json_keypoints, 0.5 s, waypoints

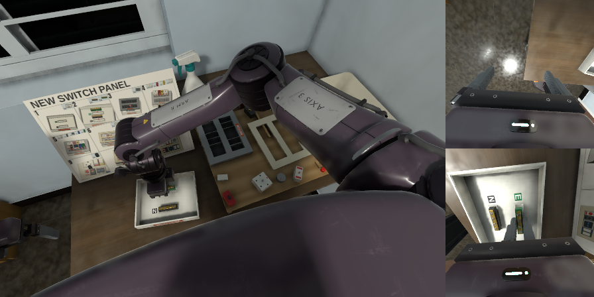R 393 78 43, 0 0 -100, 98 -18 0, 13. L 332 421 127, 0 0 -100, 0 -100 0, 110. Base. Head -20 60. Camera 117 -19 697, 47 -17 -87, -34 -94 0
{"right": {"points": [393.2, 78.4, 163.2, 377.1, 81.4, 43.2, 409.3, 75.5, 43.2]}, "left": {"points": [332.5, 421.5, 246.6, 332.2, 356.3, 126.7, 332.2, 486.3, 126.5]}, "base": [0.0, 0.0, 0.000], "head": [-0.348, 1.049]}

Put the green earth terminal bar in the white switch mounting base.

{"right": {"points": [393.1, 78.6, 141.8, 383.5, 80.5, 21.8, 403.1, 76.9, 21.9]}, "left": {"points": [332.5, 421.4, 246.6, 332.3, 356.3, 126.6, 332.3, 486.3, 126.5]}, "base": [-0.2, 0.0, 0.000]}
